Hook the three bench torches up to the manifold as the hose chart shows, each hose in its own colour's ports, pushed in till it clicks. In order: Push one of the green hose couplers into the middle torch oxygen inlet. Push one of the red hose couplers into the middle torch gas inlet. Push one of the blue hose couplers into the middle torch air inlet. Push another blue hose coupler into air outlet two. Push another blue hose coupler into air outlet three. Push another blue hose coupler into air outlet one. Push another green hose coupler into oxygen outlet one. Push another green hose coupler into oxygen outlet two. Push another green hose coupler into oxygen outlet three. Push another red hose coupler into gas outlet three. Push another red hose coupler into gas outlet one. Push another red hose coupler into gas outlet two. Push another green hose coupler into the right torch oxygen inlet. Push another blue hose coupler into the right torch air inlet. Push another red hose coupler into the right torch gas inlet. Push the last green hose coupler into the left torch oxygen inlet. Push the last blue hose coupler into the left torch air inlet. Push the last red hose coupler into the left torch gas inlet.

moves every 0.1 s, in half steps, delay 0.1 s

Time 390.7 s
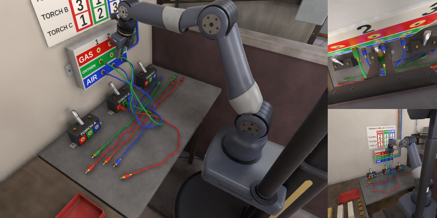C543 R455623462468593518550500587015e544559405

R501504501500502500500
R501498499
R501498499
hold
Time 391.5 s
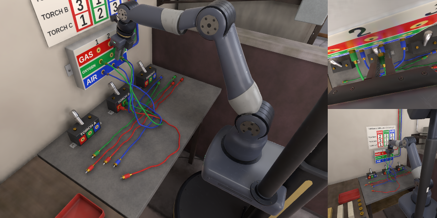C543 R455624462468593519550500586015e544560405

hold
R493498504
R486500509
R485500510500500497500
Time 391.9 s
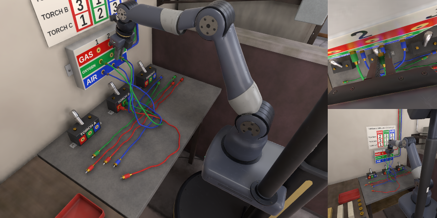C543 R453624463468593518550500586015e542561406

R488498510
R486498509
R486498509
R485498510
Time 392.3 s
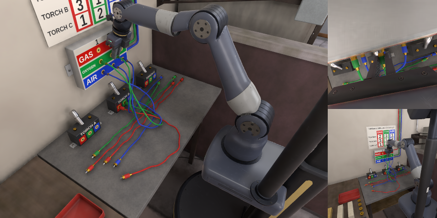C543 R451624464470594518551500586015e539564408

R482498510
R482498510
hold
R494498503
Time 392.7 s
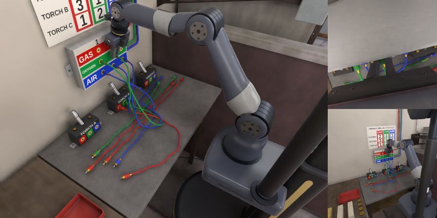C543 R449624465471594518551500586015e537566409

R499498501
R504498498502498504500
R506498497
hold
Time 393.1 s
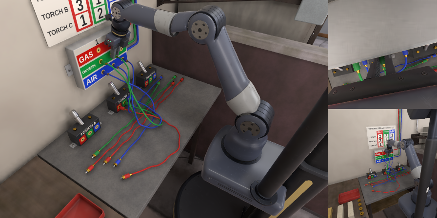C543 R449624465468593518550500586015e539564409

R506498497
hold
hold
R503498500500500500500
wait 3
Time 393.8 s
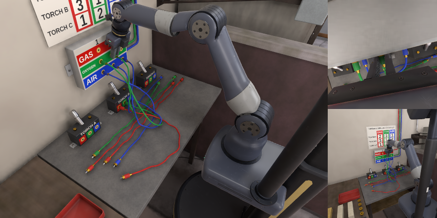C543 R449624465468593519550500586015e539564408

R503498500
hold
hold
hold
R503498500500500500513
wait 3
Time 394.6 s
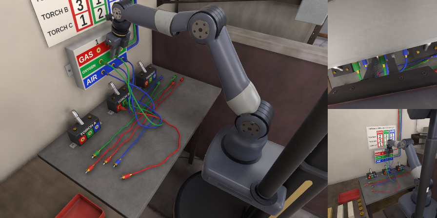C543 R450624465468593519550500586028e539564409

R504494498
R511474494
R524462492500504500500
R547478509500518500500
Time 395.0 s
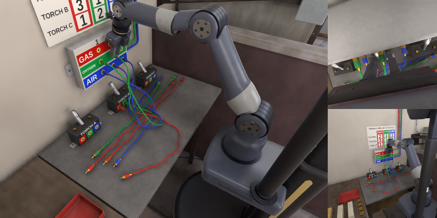C543 R452620464469593519551500586028e541562407

R567508531500534500500
R580538546500546500500
R585558553500552500500
R588566556500554500500
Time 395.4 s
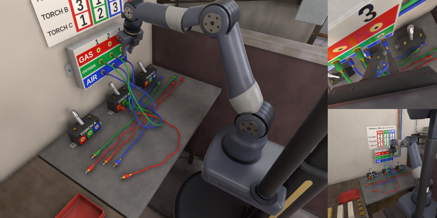C543 R468627474476593528576500565028e548558407

R588566556500554500500
R589566557500554500500
R586568557499552499500
R586568557500552497500
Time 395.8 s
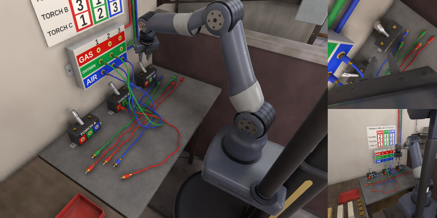C543 R487643487489593534596501529028e550559412

R588568556501554499500
R586566555500554500500
R586566555500554500500
R583566555501552499500
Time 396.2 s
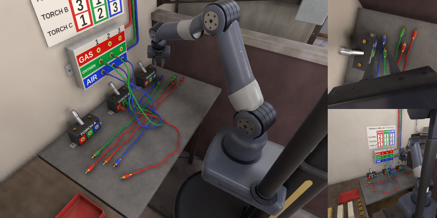C543 R503656498502594535600500493028e550562419

R580564552501550499500
R572560546500544500500
R559554537500536500500
R540544524501526499500
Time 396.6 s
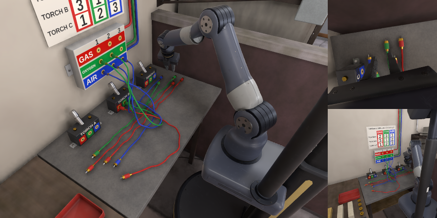C543 R521672510516594531590500456028e551572432

R524530515501516499500
R513512507
R506502500501502501500
hold
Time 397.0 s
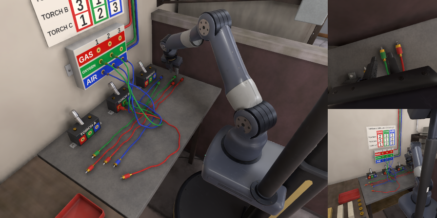C543 R524676513518593531586500449028e550575435

hold
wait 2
R499498499
hold
hold
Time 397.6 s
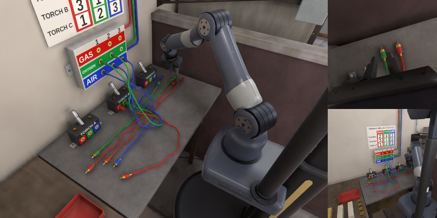C543 R524676512518593531586500449028e550574435

R503502500
R506522506500502500500
R507540510500504500500
R507544507
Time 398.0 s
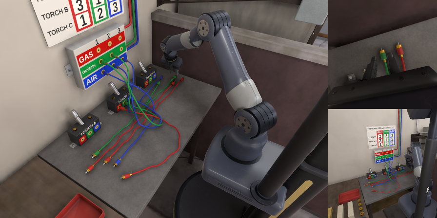C543 R524679513519593531586500448028e550576436

R504536504500502500494
R503524500
R500512500
hold
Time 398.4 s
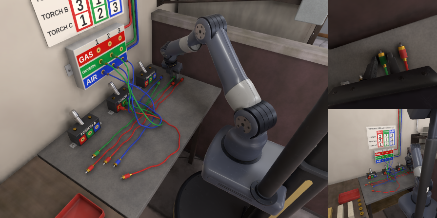C543 R525686514519593530585500447028e549581440

hold
hold
R503502497499500499478
hold
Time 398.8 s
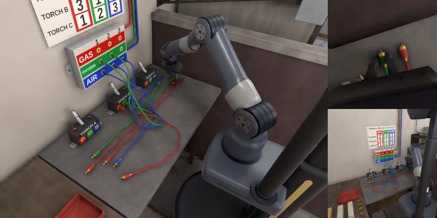C543 R524686515519593531585500447016e549581440

hold
R504502496500500500500
hold
hold
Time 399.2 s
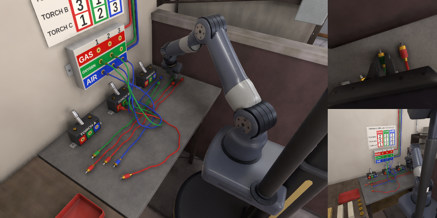C543 R525686514519593531585500447015e549580439

hold
R501480496499496499500
R496456493499488499500
R483430486500478500500
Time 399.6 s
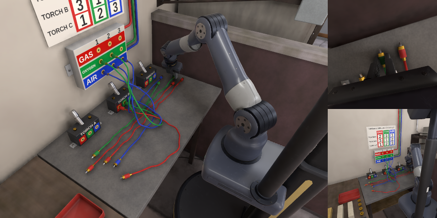C543 R524682514518593531587500451015e550578438

R470420477500470500500
R451414464500460500500
R437418456500450500500
R430420452500446500500
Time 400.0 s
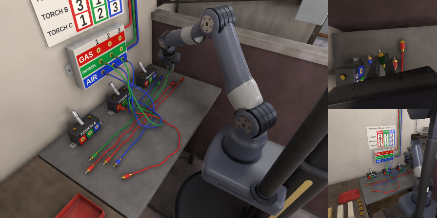C543 R516666508510593535597499474015e551570430

R428420454499444501500
R428420454499444501500
R430420455501446501500
R428420454501446501500
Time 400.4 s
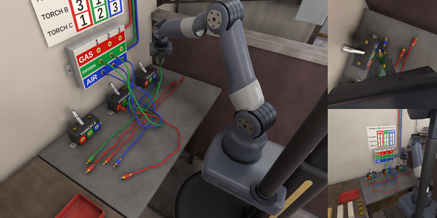C543 R500649497494593536599500516015e553561419

R430420452500444500500
R428420454499444501500
R428420454499444501500
R430422455500446500500
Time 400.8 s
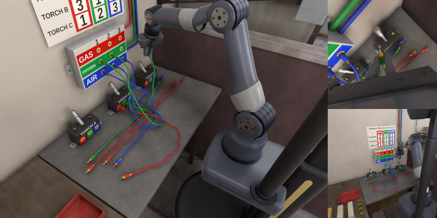C543 R484631487479593531583500556015e554557411

R431426456500448500500
R434460465499454501500
R440496476499464501500
R456520488499478501500
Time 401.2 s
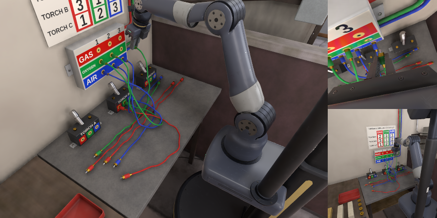C543 R467620477469593520555500584015e549559411

R476526496501488501500
R490518499
hold
hold
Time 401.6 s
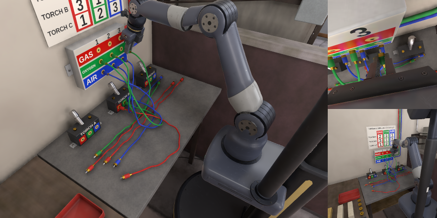C543 R464624477468593519550500586015e546561412

hold
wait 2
R504498498
hold
R503498500
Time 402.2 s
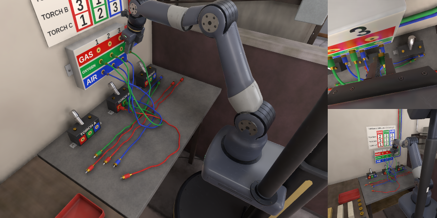C543 R464624477468593519550500586015e547561412

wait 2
R503498500
hold
R499498501
R490498507499500499500
R485500510
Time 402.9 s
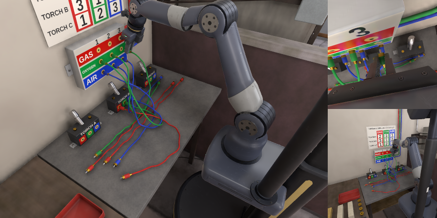C543 R464624477468593519550500586015e546561412

R485500510
R487498507
R487496507
R485498510
